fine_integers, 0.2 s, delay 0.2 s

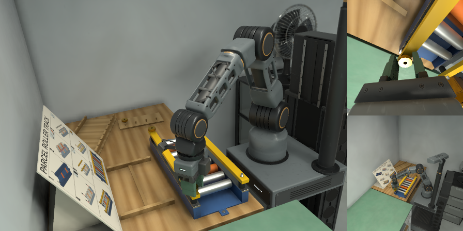R 454 204 99, 0 -1 -100, -76 -65 1, 35. Base. Camera 691 813 616, -28 -86 -42, -94 34 -8
45353,20363,9935,28472,-13090,13,3484,0,0,0

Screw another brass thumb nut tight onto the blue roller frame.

45329,20362,10002,28416,-13198,7,0,0,0,0
